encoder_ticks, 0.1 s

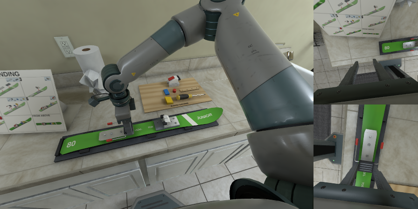R joints 113 8 -113 116 -76 64 10, 452 37 67, 0 0 -100, 100 1 0, 55. L joints 149 74 -123 111 -67 107 37, 440 482 282, 0 0 -100, 1 -100 0, 56. Torso joints 712. Base. Head -14 46. Camera 133 -16 525, 67 -16 -72, -23 -97 0
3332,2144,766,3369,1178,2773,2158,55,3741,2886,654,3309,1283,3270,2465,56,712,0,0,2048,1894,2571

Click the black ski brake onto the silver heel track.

3325,2143,759,3369,1167,2768,2162,45,3741,2886,654,3309,1283,3270,2465,56,712,0,0,2048,1894,2570
